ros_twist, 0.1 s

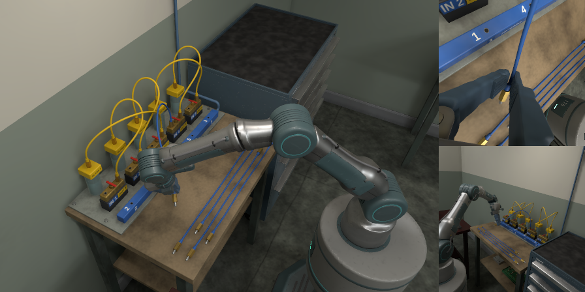R 631 203 73, 4 -45 -89, -80 -55 24, 7. Base. Camera 175 866 1051, 30 -65 -70, -90 -44 3

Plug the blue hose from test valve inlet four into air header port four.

twist: {linear: {x: 0.036, y: -0.137, z: 0.077}, angular: {x: -1.16, y: -0.90, z: 0.24}}
gripper: {position: 0.000}
cmd_vel: {linear: {x: 0.000, y: 0.000}, angular: {z: 0.00}}
